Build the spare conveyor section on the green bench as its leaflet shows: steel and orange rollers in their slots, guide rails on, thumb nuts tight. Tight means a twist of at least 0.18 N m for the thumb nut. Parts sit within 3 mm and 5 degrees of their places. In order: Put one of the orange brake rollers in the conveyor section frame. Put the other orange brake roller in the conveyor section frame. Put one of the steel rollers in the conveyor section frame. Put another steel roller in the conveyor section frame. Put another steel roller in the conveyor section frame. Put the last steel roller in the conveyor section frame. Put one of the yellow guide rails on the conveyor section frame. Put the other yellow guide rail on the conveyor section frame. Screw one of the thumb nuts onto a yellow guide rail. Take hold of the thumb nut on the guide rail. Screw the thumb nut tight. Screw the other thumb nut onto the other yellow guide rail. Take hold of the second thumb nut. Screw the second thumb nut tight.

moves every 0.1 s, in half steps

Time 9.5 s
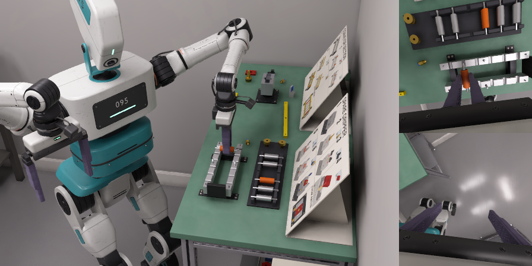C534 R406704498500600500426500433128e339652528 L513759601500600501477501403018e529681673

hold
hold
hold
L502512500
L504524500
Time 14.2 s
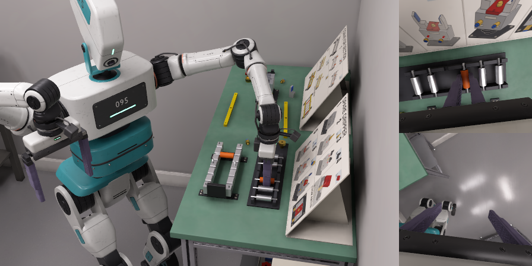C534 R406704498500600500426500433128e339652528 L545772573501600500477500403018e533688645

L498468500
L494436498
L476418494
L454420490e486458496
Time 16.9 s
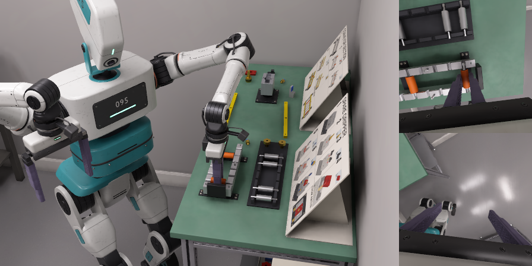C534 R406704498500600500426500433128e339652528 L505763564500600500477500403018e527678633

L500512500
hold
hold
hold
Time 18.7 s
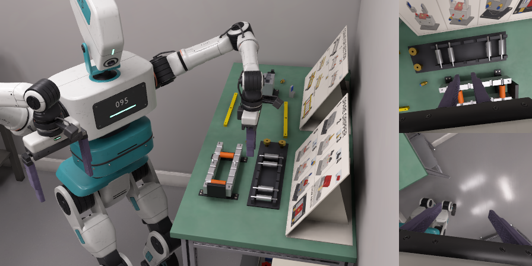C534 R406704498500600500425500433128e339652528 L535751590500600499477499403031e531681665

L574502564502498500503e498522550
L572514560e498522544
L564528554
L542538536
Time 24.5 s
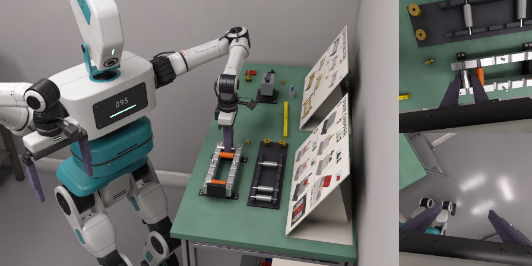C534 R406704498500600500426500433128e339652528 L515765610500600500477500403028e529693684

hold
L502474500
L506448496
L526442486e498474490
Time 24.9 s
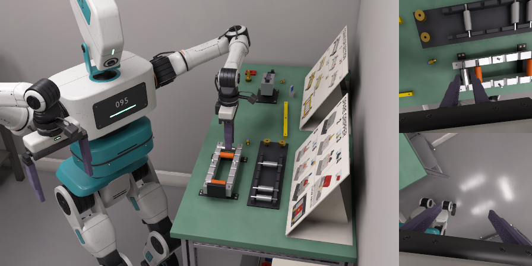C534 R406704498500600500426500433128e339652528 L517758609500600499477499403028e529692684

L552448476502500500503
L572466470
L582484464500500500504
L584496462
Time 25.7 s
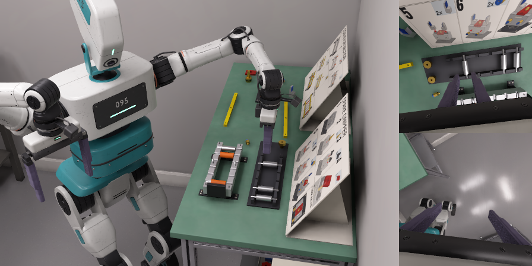C534 R406704498500600500426500433128e339652528 L549756595499600500477500403032e532686668

L522542492500498498503
L506526498
L502510498498500498500
L500502500
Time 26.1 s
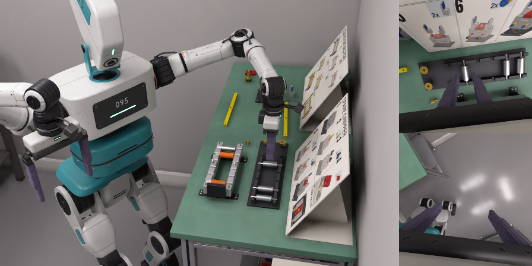C534 R406704498500600500426500433128e339652528 L551760594499600500477500403035e533688667

hold
hold
hold
L500518500
L500534500500500498500
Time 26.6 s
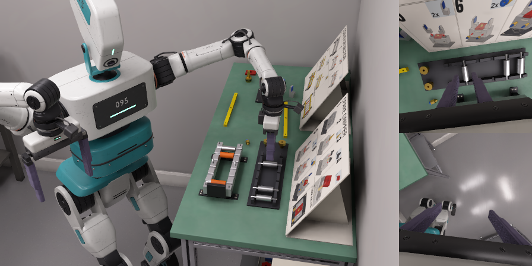C534 R406704498500600500426500433128e339652528 L551761594500600500477500403035e533689667

L500540500
L498536500
L500534500
L500528500
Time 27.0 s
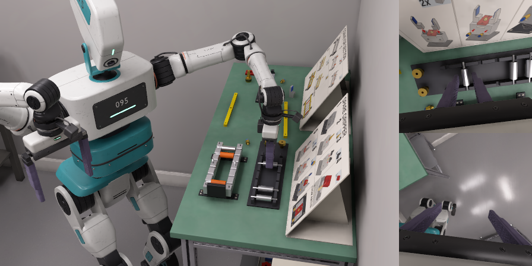C534 R406704498500600500426500433128e339652528 L550770594501600500477500403035e533692667

L500516500
hold
hold
L500500500500500500465
hold
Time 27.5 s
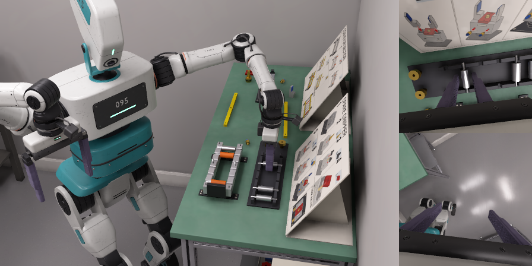C534 R406704498500600500426500433128e339652528 L550772594501600500477500403035e534692667

hold
hold
hold
hold
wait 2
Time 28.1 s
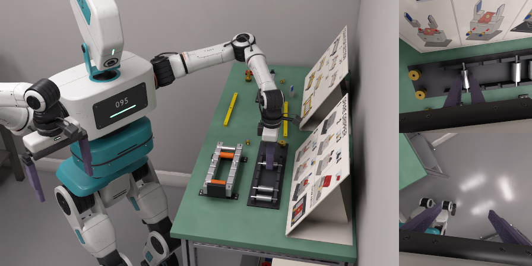C534 R406704498500600500426500433128e339652528 L550772594501600500477500403018e534692667

L500470500e496482502
L494440500
L478422498
L458420496
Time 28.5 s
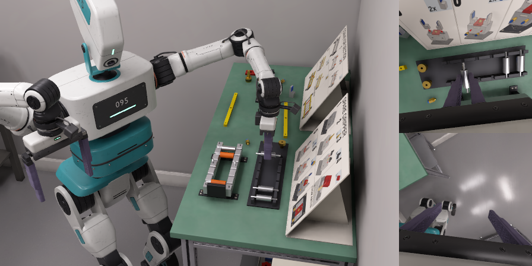C534 R406704498500600500426500433128e339652528 L547759594501600500477500403018e532688668

L432438494
L412462494
L404482494
L402496492e496480490
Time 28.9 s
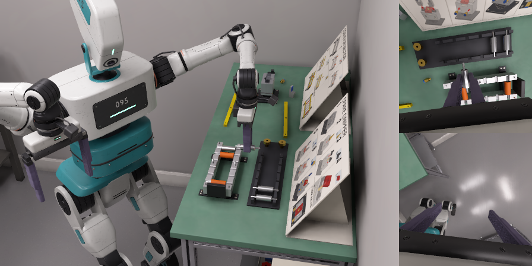C534 R406704498500600500426500433128e339652528 L531751593501600500477500403018e531684668

L402510492e496480482
L410522494
L438536496
L470542498
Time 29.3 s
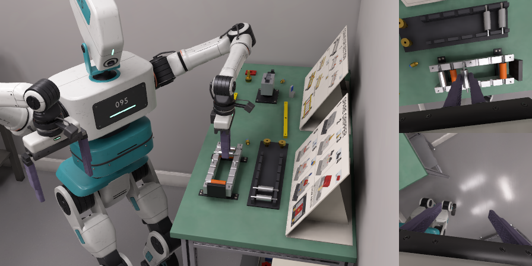C534 R406704498500600500426500433128e339652528 L512756592501600500477501403018e531681664

L490528500
L498510500
hold
hold
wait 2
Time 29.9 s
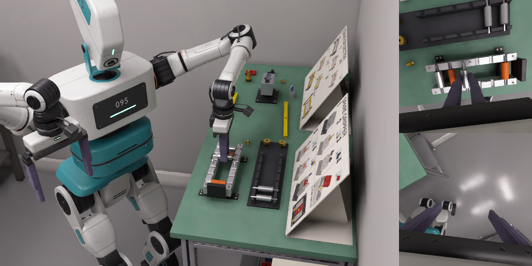C534 R406704498500600500426500433128e339652528 L511760592500600500477500403018e532683663

L502512500500502500500
L502522500
L500526500
L500522500500500500510
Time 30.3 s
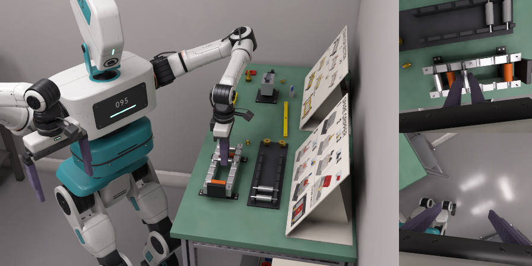C534 R406704498500600500426500433128e339652528 L511764592500600500477500403018e532684663

L500512500
hold
hold
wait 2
L500470498
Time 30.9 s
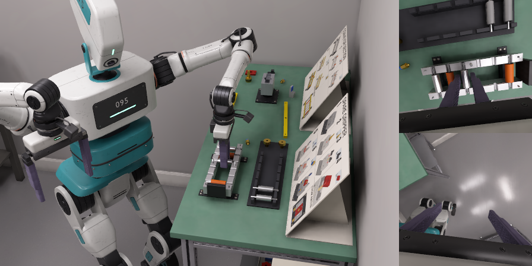C534 R406704498500600500426500433128e339652528 L511765592500600500476500403028e532685663

L506444494
L528440476e492474488
L550450454500500500503e494474468
L564468438e498486452
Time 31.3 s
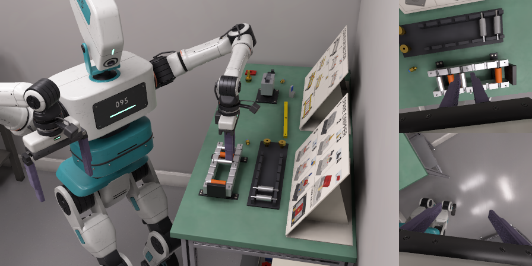C534 R406704498500600500426500433128e339652528 L516754588500600500477500403028e531680660

L572486434500500500504e500498442
L574498432e498502438
L574504432e496504434
L572514434
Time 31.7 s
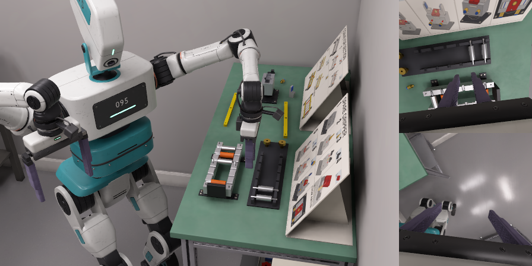C534 R406704498500600500426500433128e339652528 L533751571499600500477500403032e530680646

L566526440
L544540462500500498503
L520546482
L508530494
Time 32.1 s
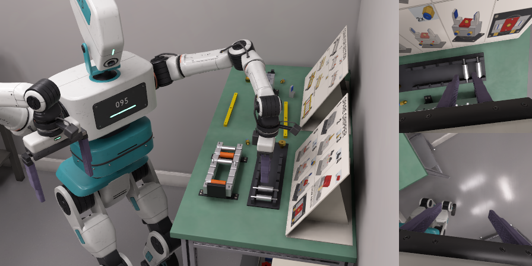C534 R406704497500600500426500433128e339652528 L543759562499600501477501403035e530685635

hold
L500502500
hold
L500504500
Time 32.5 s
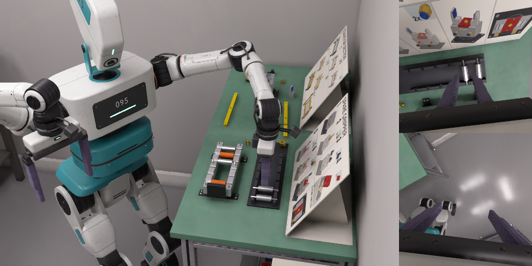C534 R406704498500600500426500433128e339652528 L543760562500600501477500403035e530686635

L500516502498500500500
L500532502498498500500
L502538502
L500538500
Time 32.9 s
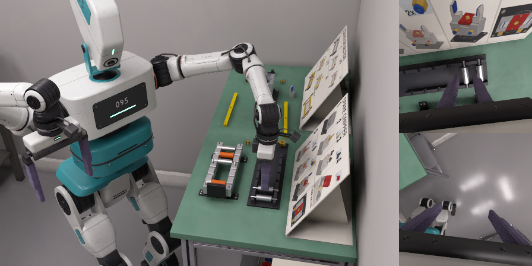C534 R406704498500600500426500433128e339652528 L543766562500600500477500403035e531688636

L500534500
L500528500
L500518500
hold
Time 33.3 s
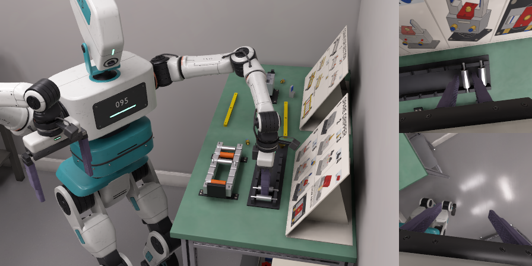C534 R406704498500600500426500433128e339652528 L543772562500600500477500403035e532691636

hold
L500498500500500500465
hold
hold
hold
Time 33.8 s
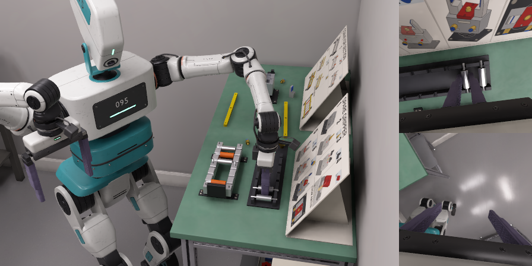C534 R406704498500600500426500433128e339652528 L543772562500600500477500403019e532691636

hold
hold
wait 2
L498470500
L496440502e494468508
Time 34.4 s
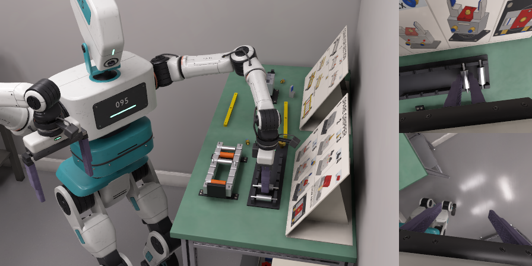C534 R406704497500600500426500433128e339652528 L543768562500600499477499403018e531690636

L482420512e492454518
L464420522e494458530
L442438534
L424462544
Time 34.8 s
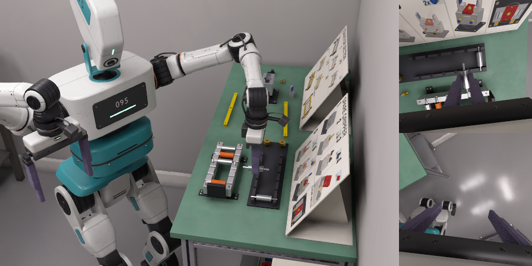C534 R406704498500600500426500433128e339652528 L533753568501600499477499403018e530681642

L416484550
L414498552
L414510550e498488536
L422520546
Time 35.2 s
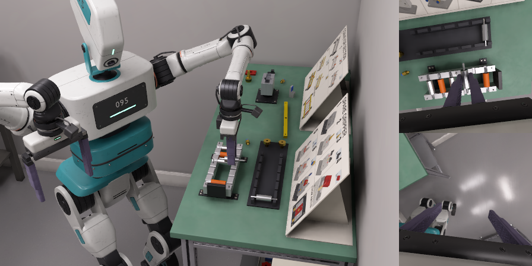C534 R406704498500600500426500433128e339652528 L514753579501600499477499403018e530678652

L446534530
L474544514
L492532504
hold
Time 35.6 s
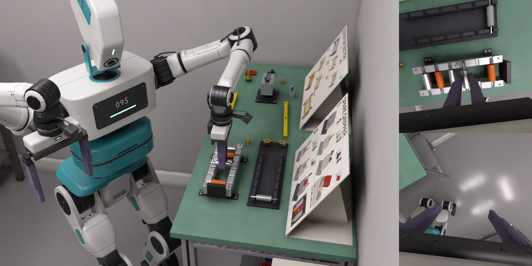C534 R406704497500600500426500433128e339652528 L509760582500600500477500403018e531680653

hold
hold
L500512500
L500522502500502498500
L500524502
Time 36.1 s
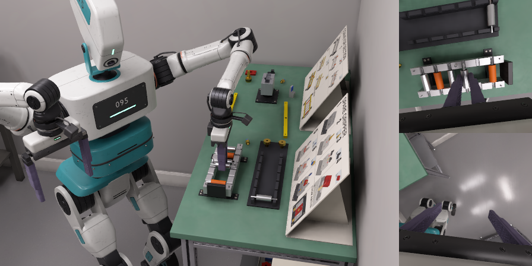C534 R406704498500600500426500433128e339652528 L509762582501600500477500403018e531681653

L500522500500500500510
hold
L500504500
hold
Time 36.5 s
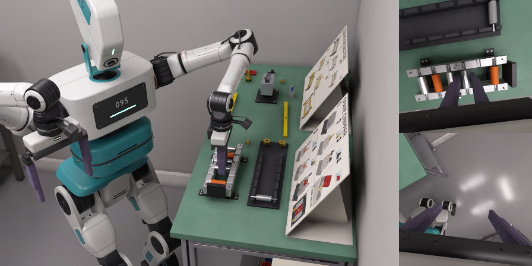C534 R406704498500600500426500433128e339652528 L509765582501600500477500403028e532683652

hold
hold
L502470500
L506442494
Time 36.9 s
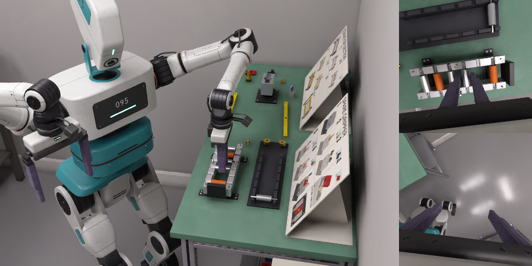C534 R406704498500600500426500433128e339652528 L510761582501600500477500403028e532682653

L526438474
L548450452500500500503e490478470
L564468436
L570486430500500500504
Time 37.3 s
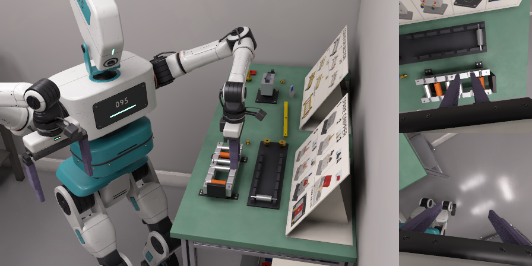C534 R406704498500600500426500433128e339652528 L521751571500600500477500403030e530678647

L572498428
L572502428
L570512430
L564526438
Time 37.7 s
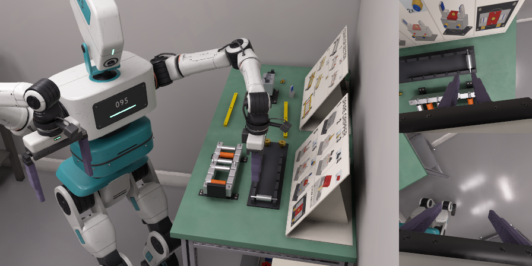C534 R406704498500600500426500433128e339652528 L536753556499600500477500403032e528682632

L544540458e490522454
L522546480498500498503
L508532494
hold
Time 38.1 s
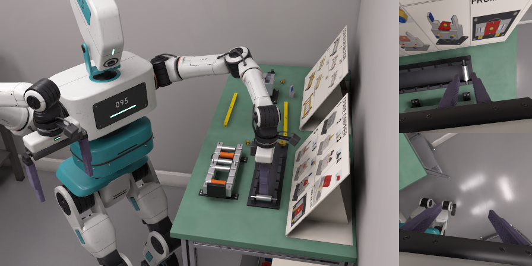C534 R406704498500600500426500433128e339652528 L540760552500600500477500403033e527686625

L500502500500500498500
hold
L500500500
hold
hold
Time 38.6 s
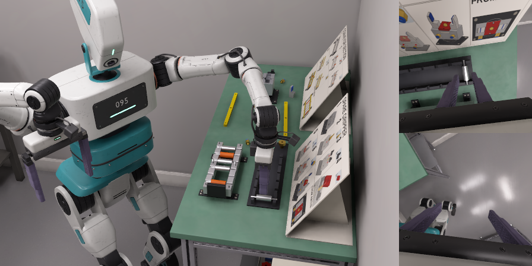C534 R406704498500600500426500433128e339652528 L540760552500600500477500403035e527686625

L500516500
L502534500
L502540500
L500538500
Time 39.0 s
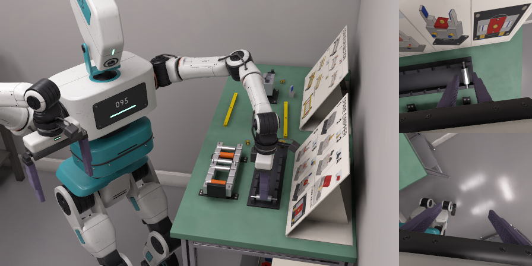C534 R406704498500600500426500433128e339652528 L541767552500600500477500403035e527689625

L500536500
L500530500
L500516500
hold
